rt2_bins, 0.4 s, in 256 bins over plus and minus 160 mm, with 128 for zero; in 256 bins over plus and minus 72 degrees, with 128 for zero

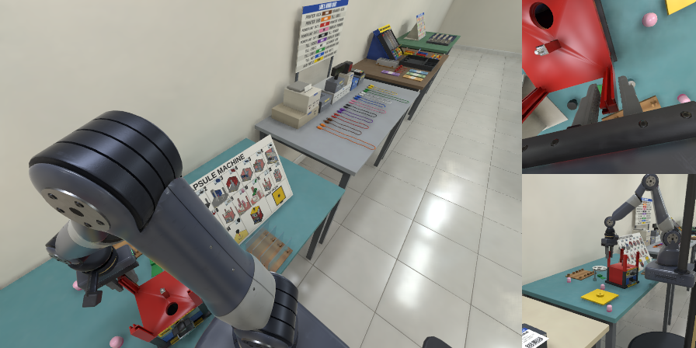R 406 178 948, 0 0 -100, 22 98 0, 28. Base. Camera -5 93 1560, 47 -54 -70, -75 -66 0

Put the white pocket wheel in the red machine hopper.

0 129 127 159 128 128 128 189 128 128 128
